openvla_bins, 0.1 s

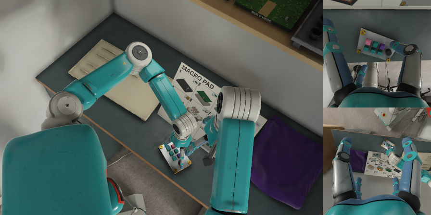R 136 98 736, -4 48 88, -26 -85 46, 126, tips 0 -73 123, 72 0 123, 0 72 123, -72 0 123. L 72 160 1211, -4 48 88, 99 -6 8, 75, tips 0 44 123, 96 0 108, 0 -44 123, -96 0 108. Base. Camera 1245, 4 -48 -88

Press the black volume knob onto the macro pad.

done
